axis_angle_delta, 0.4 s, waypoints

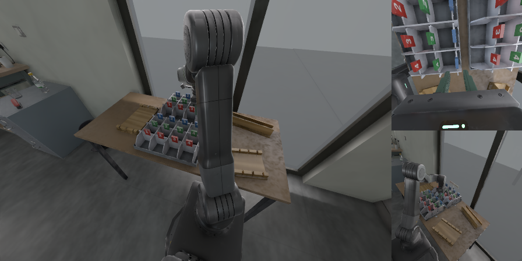R 503 219 209, 0 0 -100, 100 1 0, 31. Base. Head 19 46. Camera -93 27 690, 66 23 -72, 33 -95 0

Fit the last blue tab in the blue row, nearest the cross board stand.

done
